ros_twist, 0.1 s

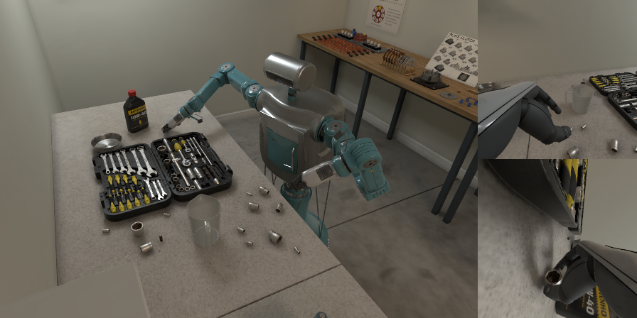R 439 -581 869, 18 -68 -71, 97 25 0, 15, tips 16 25 124, 16 66 125, 6 43 67. L 519 394 1143, -6 -61 -79, -100 9 0, 17, tips 15 -24 124, 15 -70 126, 7 -43 74. Base. Camera 1190 894 1807, -53 -62 -57, -76 65 1

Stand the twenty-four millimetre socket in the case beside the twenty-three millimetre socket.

right_twist: {linear: {x: 0.000, y: 0.000, z: 0.030}, angular: {x: 0.00, y: 0.00, z: 0.00}}
right_gripper: {position: 0.001}
right_thumb: {thumb_x: 0.000, thumb_y: 0.000, thumb_z: 0.000}
right_index: {index_x: 0.000, index_y: 0.000, index_z: 0.000}
right_middle: {middle_x: 0.000, middle_y: 0.000, middle_z: 0.000}
left_twist: {linear: {x: 0.000, y: 0.000, z: 0.000}, angular: {x: 0.00, y: 0.00, z: 0.00}}
left_gripper: {position: 0.016}
left_thumb: {thumb_x: 0.000, thumb_y: 0.000, thumb_z: 0.000}
left_index: {index_x: 0.000, index_y: 0.000, index_z: 0.000}
left_middle: {middle_x: 0.000, middle_y: 0.000, middle_z: 0.000}
cmd_vel: {linear: {x: 0.000, y: 0.000}, angular: {z: 0.00}}
